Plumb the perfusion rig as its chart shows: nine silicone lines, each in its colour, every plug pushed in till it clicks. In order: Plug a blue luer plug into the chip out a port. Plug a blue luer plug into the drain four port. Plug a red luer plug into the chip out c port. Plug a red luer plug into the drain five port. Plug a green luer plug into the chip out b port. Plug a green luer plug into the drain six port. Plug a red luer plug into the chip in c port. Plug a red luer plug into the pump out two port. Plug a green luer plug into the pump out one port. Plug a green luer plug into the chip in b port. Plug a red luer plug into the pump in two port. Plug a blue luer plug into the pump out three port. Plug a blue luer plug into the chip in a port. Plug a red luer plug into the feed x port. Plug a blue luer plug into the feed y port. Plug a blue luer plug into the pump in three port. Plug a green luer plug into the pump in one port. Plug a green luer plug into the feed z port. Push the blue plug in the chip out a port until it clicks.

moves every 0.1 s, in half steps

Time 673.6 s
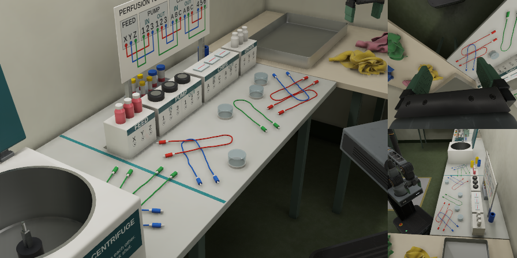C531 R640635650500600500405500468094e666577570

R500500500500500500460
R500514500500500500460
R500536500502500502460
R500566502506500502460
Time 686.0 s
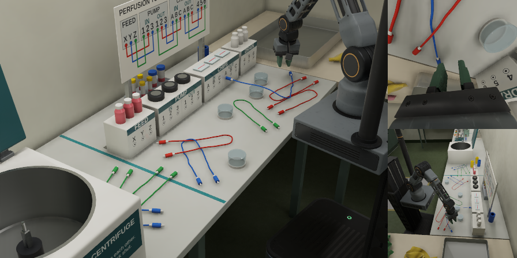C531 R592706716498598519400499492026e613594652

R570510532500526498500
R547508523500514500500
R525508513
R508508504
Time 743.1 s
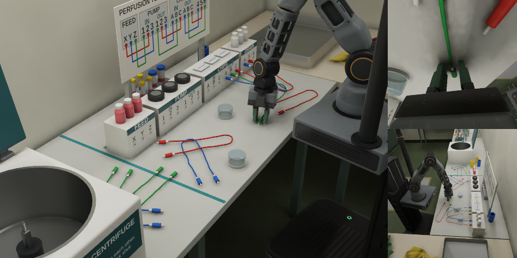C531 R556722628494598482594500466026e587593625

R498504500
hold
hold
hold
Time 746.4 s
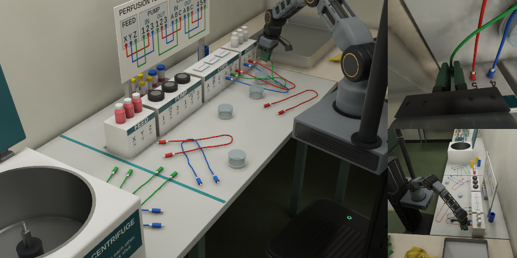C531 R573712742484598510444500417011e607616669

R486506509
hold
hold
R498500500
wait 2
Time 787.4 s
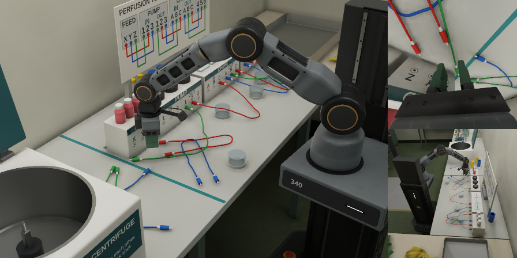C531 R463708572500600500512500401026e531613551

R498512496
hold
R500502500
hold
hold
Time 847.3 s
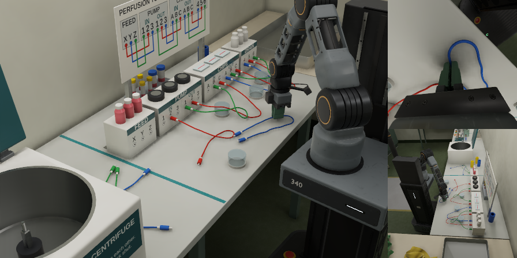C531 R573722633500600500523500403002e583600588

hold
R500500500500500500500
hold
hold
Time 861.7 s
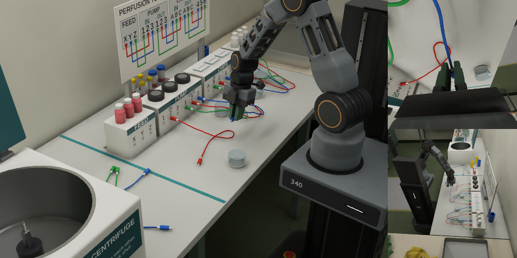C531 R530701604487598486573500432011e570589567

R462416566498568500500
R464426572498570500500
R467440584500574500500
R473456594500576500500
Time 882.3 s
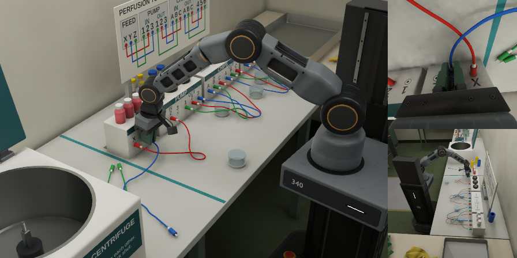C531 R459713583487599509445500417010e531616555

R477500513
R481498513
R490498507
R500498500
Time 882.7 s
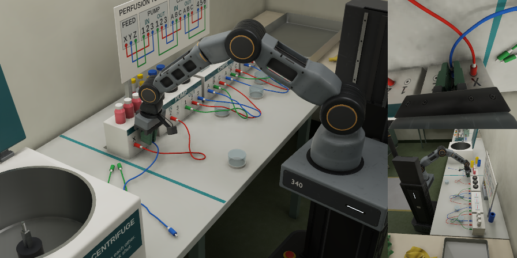C531 R458713583486599509445500417010e531616555

R504498498
R504498496
hold
R504498498
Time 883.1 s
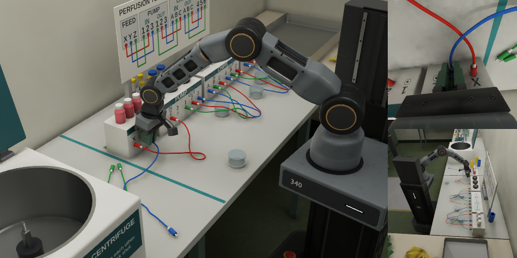C531 R458713583484598510445500417010e532614555

R504498498500500500510
R502498498500500500509
R502494496500500500516
R507478490
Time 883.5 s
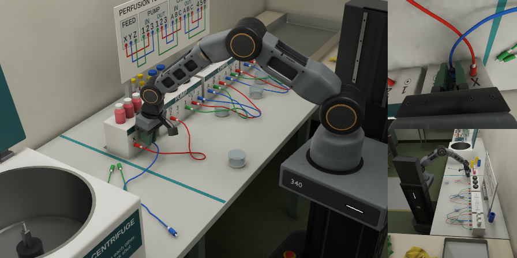C531 R459712583484598510445500417019e532614555

R515460481500498500500
R523458453500482500500
R526464422500462500500
R525480404500442498500
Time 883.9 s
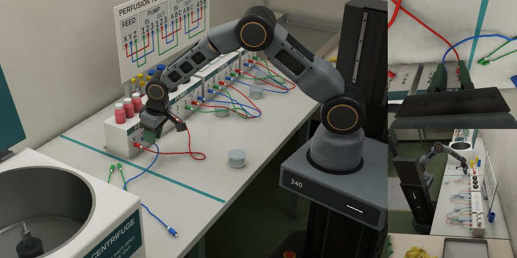C531 R463704570482598507461500408026e537605550

R521494403500428498500
R517502409500420500500
R517500413500418500500
R515502417500416500500
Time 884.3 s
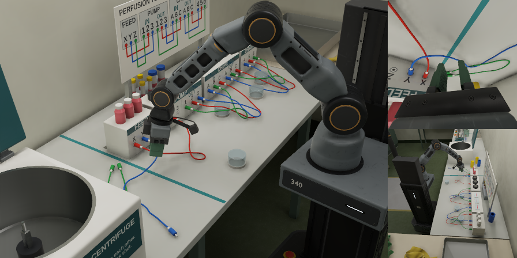C531 R467704551481598497518501402026e540600543

R514502421500416500500
R514502423500416500500
R514502423500414500500
R514502425500414500500
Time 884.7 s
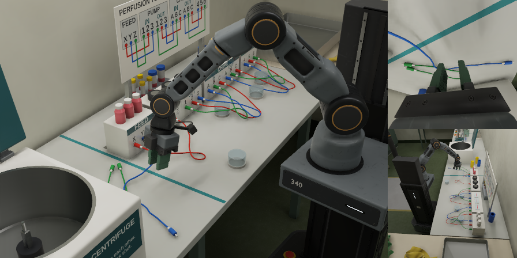C531 R470704537485598488566501425026e541599537

R514502425500416498500
R514502425500414500500
R514504423500414500500
R514506423500416500500
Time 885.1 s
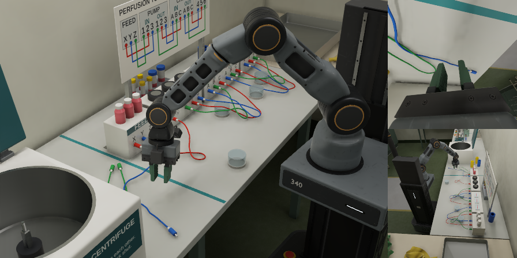C531 R473705519497598482599500485026e539600531

R516506419500416500500
R515504415500418500500
R515506415500424500500
R514508421500436500500
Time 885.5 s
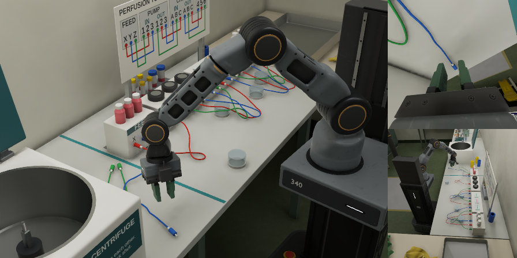C531 R476706501508598483591500542026e537603523

R512508429500450500500
R511506445500466500500
R508504460498480500500
R505506480
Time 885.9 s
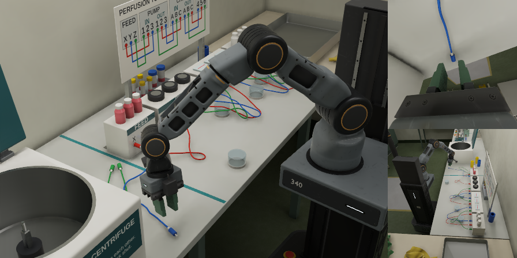C531 R478707491511598485579500561026e537605516

R500508494
hold
R498500500500500500500
hold
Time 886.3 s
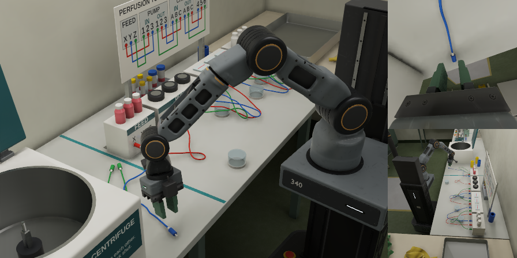C531 R478708491511598485579500561026e536606516

R500500500
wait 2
R504518498
R506536496
R508550494
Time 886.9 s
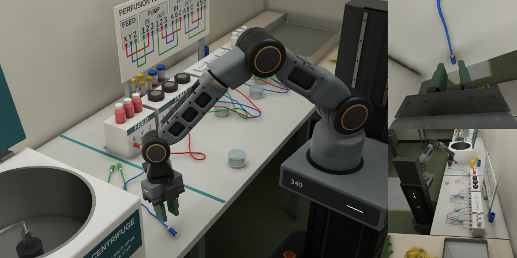C531 R479712490511598485579500561026e535608515

R506550494
R506542496
R502528496
R502518498
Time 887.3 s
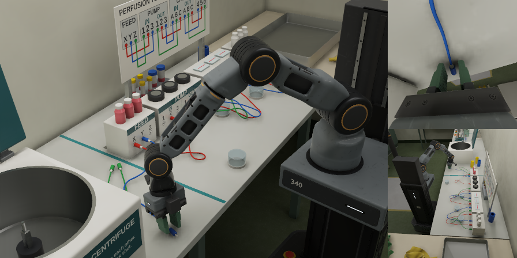C531 R480720489512598485579500561026e532612514

R500512498
R500506500
hold
R500502500500500500473
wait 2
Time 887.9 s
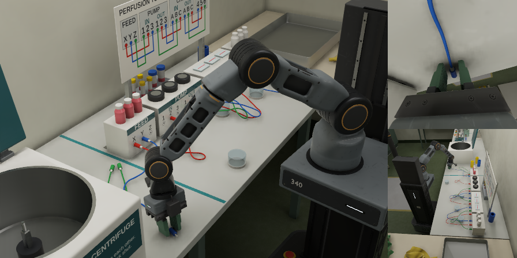C531 R480722489511598485579500561026e532613513

hold
hold
hold
hold
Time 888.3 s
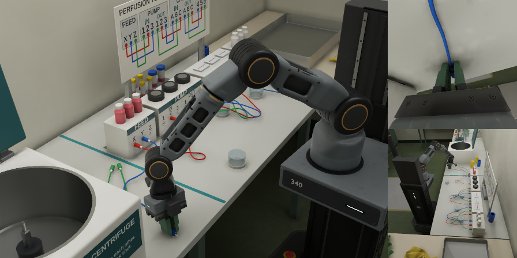C531 R480722489511598485579500561011e532613514

hold
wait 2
R500482508
R499462520
R499442548
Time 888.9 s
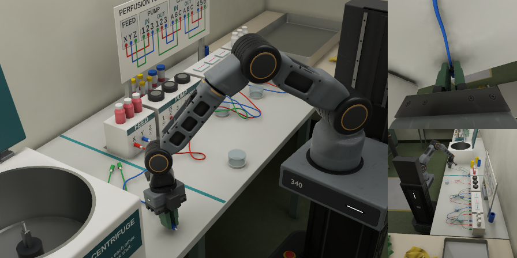C531 R480717492511598485579500561011e533610515

R500436578
R500436600
R498442610
R500448614502510498500
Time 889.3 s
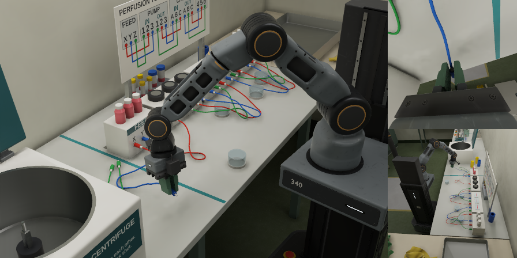C531 R479704513511598484580501561011e538601525

R500452610502524500500
R501458598502550500500
R501464586500572500500
R502470574500582500500
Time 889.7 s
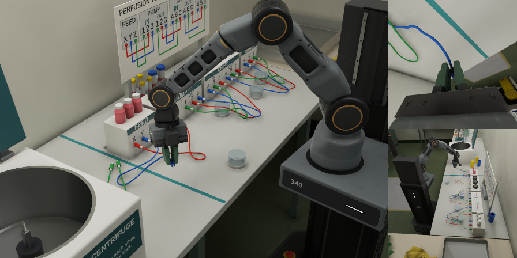C531 R480696531506598482595500531011e544595536

R504474566500584500500
R503476562500586498500
R503478562500588500500
R505478560500586500500
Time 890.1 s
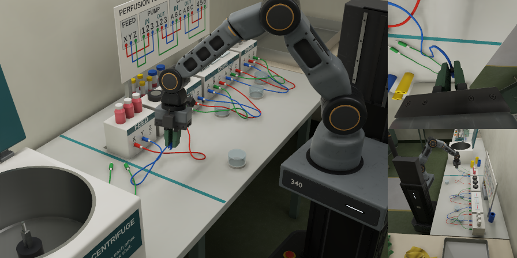C531 R480691546492598482593500462011e550591541

R507478558500588500500
R505480558500588500500
R507482558500588500500
R507480560500588498500
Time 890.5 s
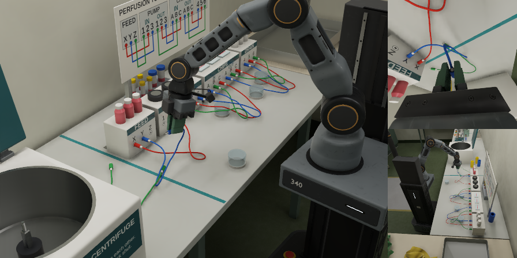C531 R482686558483598490551500414011e556588544

R509480562500588498500
R510484566500588500500
R512488567500586500500
R514492573500586500500
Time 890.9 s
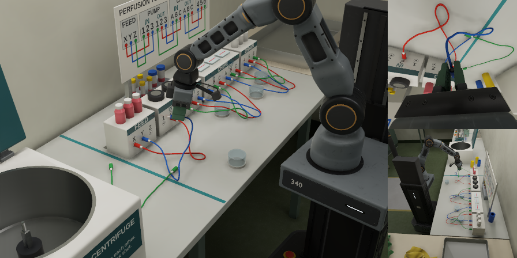C531 R484683570481598500499500400011e559586546

R517500581500584500500
R521514591500572500500
R524530599500556500500
R526550603502532500500
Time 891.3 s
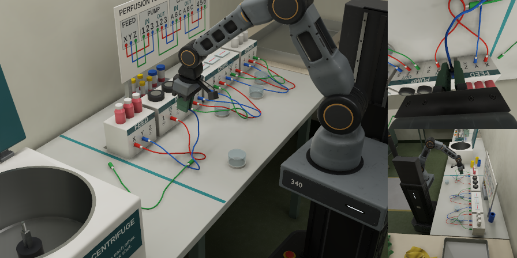C531 R489687592484598510446499416011e558588552

R526566601
R525576597
R521578593500500500500
R510572580
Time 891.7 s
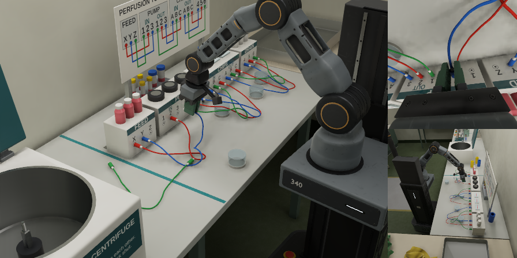C531 R494703612484598510444499417011e553597565

R502564566
R491548547
R486534531
R485516515
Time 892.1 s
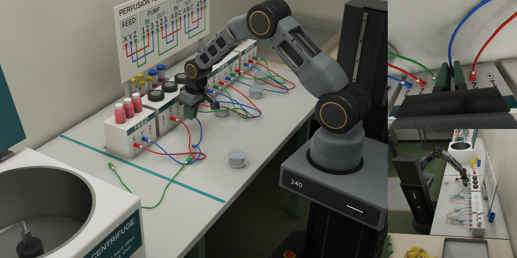C531 R492712621484598510444500417011e549606573

R488506509
hold
R496498500
hold
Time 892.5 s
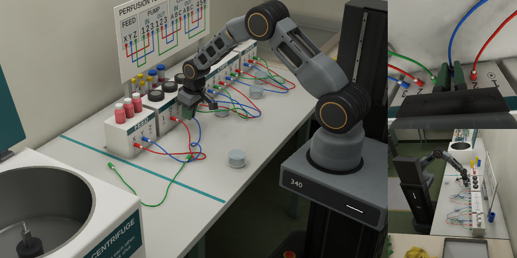C531 R491712622484598510444500417011e548608574

hold
hold
R494500502
R486500507
R482500509
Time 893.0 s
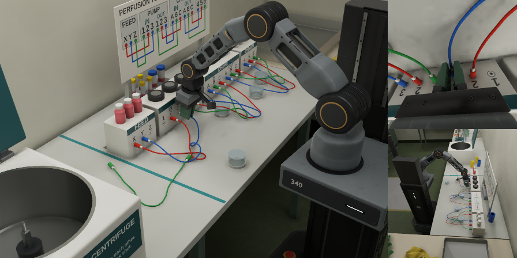C531 R489712623484598510444500417011e547609574

R482500509
R479500513
R471498518
R471498518
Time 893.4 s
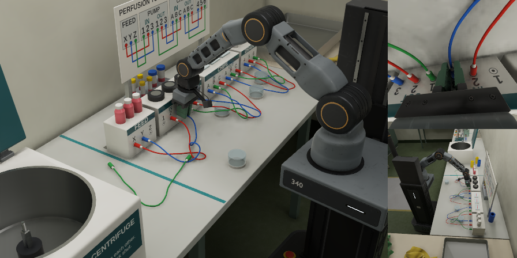C531 R486713624486599509444500417011e545612575

R475498515
hold
R479498513
R488498507504500506500
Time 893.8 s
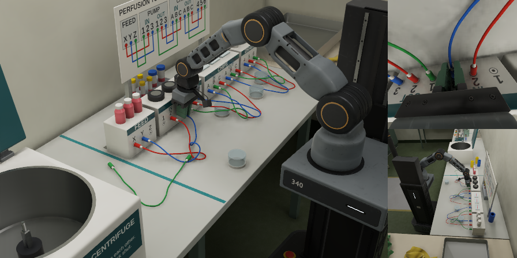C531 R486713624486599509444500417011e545613576

R498498500
R500498498
hold
hold
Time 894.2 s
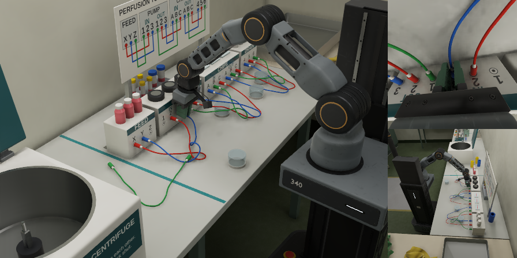C531 R486713624485598510444500417011e545612575

hold
hold
hold
hold
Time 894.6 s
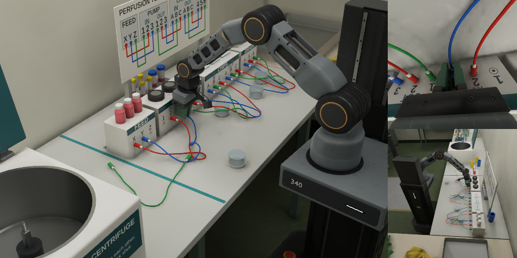C531 R486713624485598511444500417011e545612575

hold
hold
hold
hold
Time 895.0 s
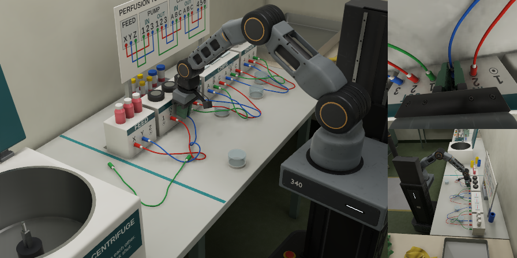C531 R486713624485598511444500417011e545612575

hold
R500498498500500500510
R500494498500500500515
R506476492
R511458479500502502500
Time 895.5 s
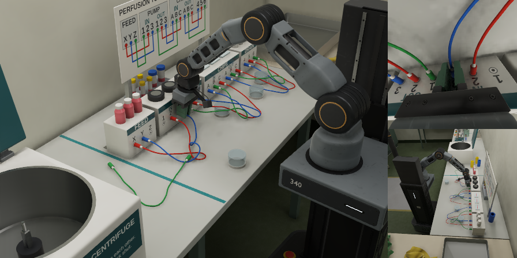C531 R487711624485598510444500417016e546611575

R517444445500514500500
R515460417498530498500
R508484399494548494500
R504496394492562494500
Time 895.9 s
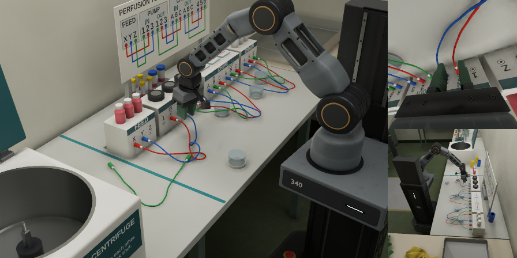C531 R489704606490599511425500434026e549600565

R498502394492570494500
R494504398490574495500
R494506400490574497500
R492508400488574497500
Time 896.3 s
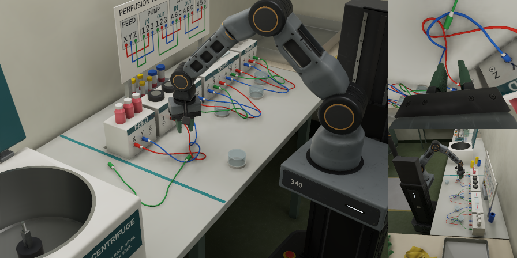C531 R488704587497600509403500475026e547597555

R490510400488572499500
R490514400488568501500
R491516408490558503500
R492516422492544500500
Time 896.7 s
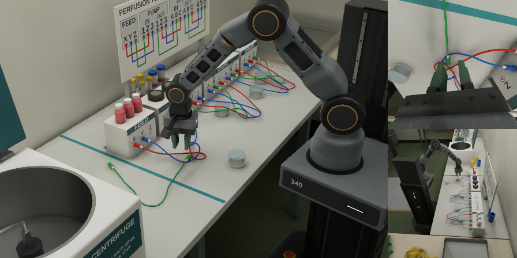C531 R486707565500600501404500527026e544597548

R493514440496528500500
R496512460498514500500
R499510480
R500510494
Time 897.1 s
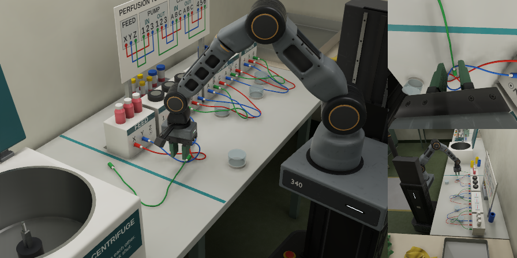C531 R485709557500600500407500536026e543598544

hold
hold
hold
R502520500500502502489
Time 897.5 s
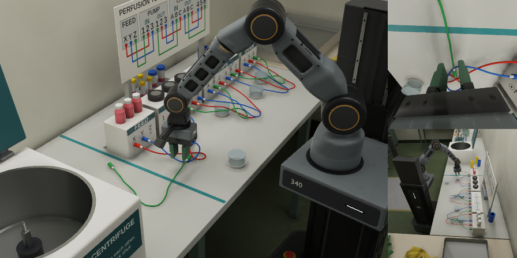C531 R485710557500600500407500536026e542598544

R502542498
R502550498500500500500
R500544500
R500532500
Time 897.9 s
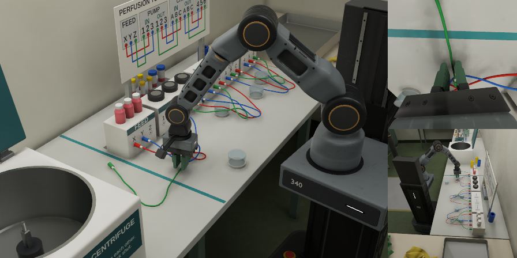C531 R486720557500600500407500537015e538603545

R500522500
R500514500
R500510500
hold
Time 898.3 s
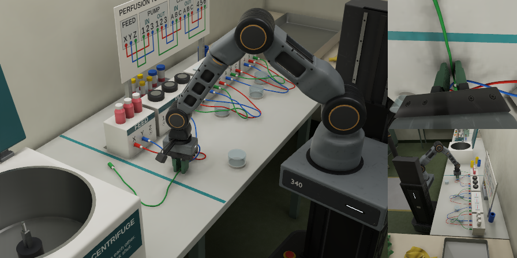C531 R486723557500600500407500537015e536605546

R500502500
R500502500500500500485
hold
hold
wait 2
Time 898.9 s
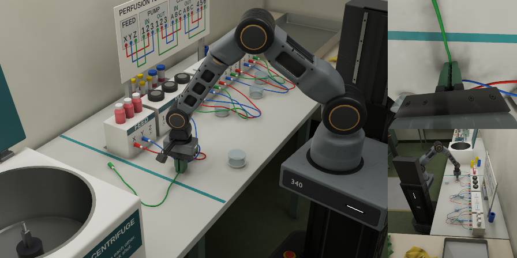C531 R486723557500600500407500537004e536605546

hold
hold
hold
R488486493500502500500
R475472483500506500500
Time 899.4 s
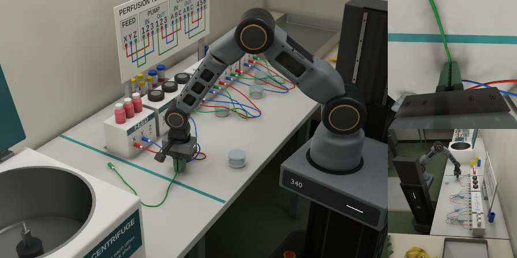C531 R484721556500600500407500538003e536605545

R460470472500510500500
R450478463500514500500
R444488459500518500500
R444498457500520500500
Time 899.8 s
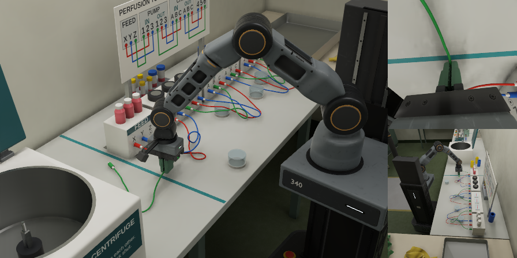C531 R474717549500600500412500548003e534607541

R442508459498520502500
R446516463498516502500
R460522470500510500500
R473522479500506500512
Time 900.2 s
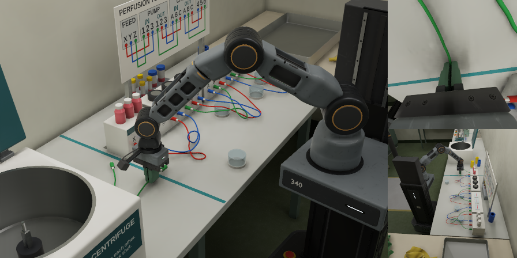C531 R464721541501600500417500556003e528614537

R487516491
R496506498
hold
hold
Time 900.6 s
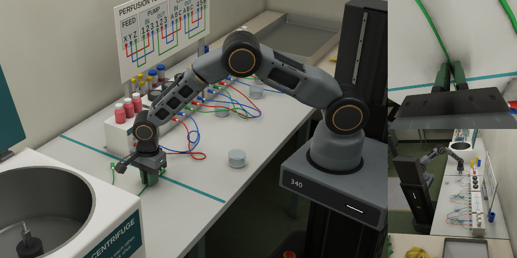C531 R463722541500600500418500557015e527617537

hold
R500496500
R500480500
R500462500500500500511
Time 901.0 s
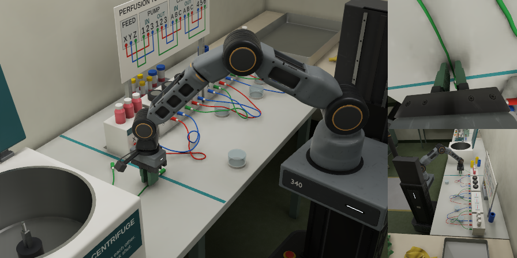C531 R463720541500600500418500557015e527616537

R500448500
R502446500
R502464500
hold
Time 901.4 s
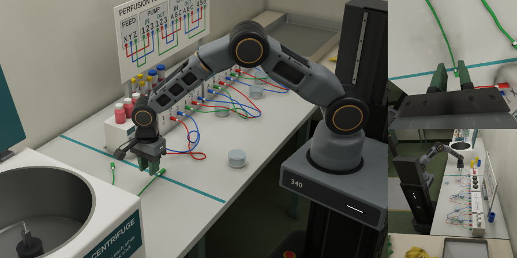C531 R463711541500600500418500557026e531610536

hold
hold
hold
R502484506506500496500
R509470514514498491500
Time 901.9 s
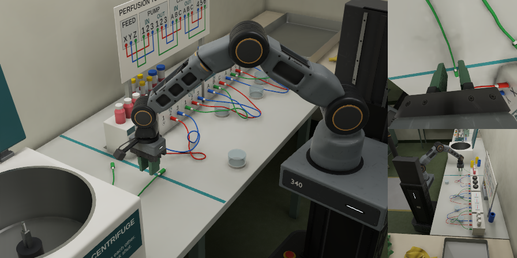C531 R463711541500600500418500557026e531610536

R515468525519498489500
R522480533521498487500
R520498529515498489500
R515510519510498493500
